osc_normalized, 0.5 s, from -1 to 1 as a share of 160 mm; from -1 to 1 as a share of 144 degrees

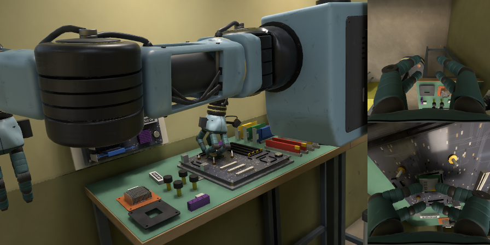R 431 40 29, 5 25 -97, -98 21 0, 18, tips 19 -17 109, 19 18 109, -19 13 106, -19 -13 106. L 293 582 151, 0 0 -100, 100 0 0, 29, tips 19 23 131, 19 -23 131, -19 -23 131, -19 23 131. Base. Camera -279 592 350, 81 -54 -22, -57 -82 -11

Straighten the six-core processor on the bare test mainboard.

[-0.033, 0.019, 0.018, 0.000, 0.000, 0.061, 0.94, 0.000, 0.000, 0.000, 0.000, 0.000, 0.000, 0.000, 0.000, 0.000, 0.000, 0.000, 0.000, 0.000, 0.000, 0.000, 0.000, 0.000, 0.000, 0.47, 0.000, 0.000, 0.000, 0.000, 0.000, 0.000, 0.000, 0.000, 0.000, 0.000, 0.000, 0.000, 0.000, 0.000, 0.000]
